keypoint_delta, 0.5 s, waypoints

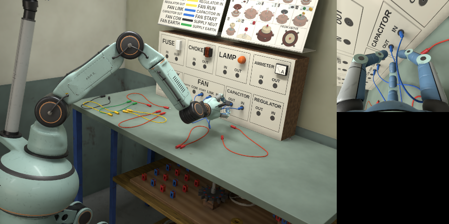R 278 528 1597, 62 13 78, -7 99 -11, 26, tips 0 -21 146, 18 11 146, -18 11 147. Base. Camera 630, 2 34 94, 100 -7 0

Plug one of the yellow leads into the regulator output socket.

R420463511398580539420560509t500501500i498499500m502499500 B500500500
